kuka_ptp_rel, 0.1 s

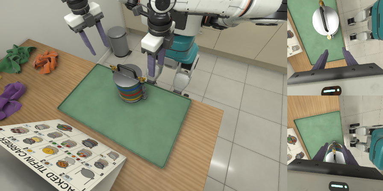R joints 140 38 -117 92 -50 94 -25, 435 -200 254, 0 6 -100, -95 31 2, 60. L joints 128 25 -100 87 -55 96 -33, 435 87 253, 1 -5 -100, -100 8 -1, 60. Torso joints 305. Base. Camera 782 253 679, -42 -30 -85, -47 88 -7

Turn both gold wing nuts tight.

R: PTP_REL {A1 0.73, A2 0.84, A3 -0.06, A4 0.45, A5 -0.54, A6 1.00, A7 -0.25}
L: PTP_REL {A1 0.58, A2 0.79, A3 0.04, A4 0.52, A5 -0.06, A6 1.06, A7 -0.18}
